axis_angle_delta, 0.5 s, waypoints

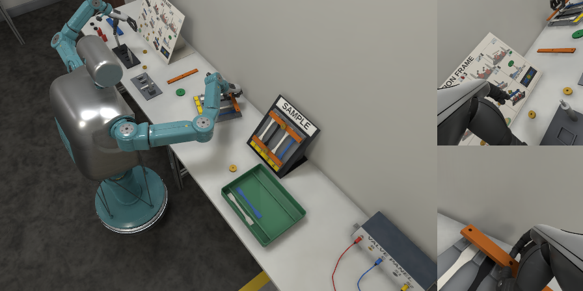R 684 -173 46, 6 8 -100, 94 -33 3, 9, tips 17 30 107, 18 62 108, 7 44 63. L 428 503 172, 0 0 -100, -94 33 0, 96, tips 15 12 123, 21 -106 124, 4 -106 125. Base. Camera -35 -1043 1281, 32 45 -83, 81 -59 0

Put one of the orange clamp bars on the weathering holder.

right position: 0.0 0.0 -1.2; rotation: 0.62 -0.33 0.71 0.8; gripper: 0.0; thumb: 0.0 0.4 -0.2; index: 0.1 -0.7 -0.3; middle: 0.0 0.0 0.0
left position: 0.0 0.0 0.0
base: 0.0 0.0 0.0
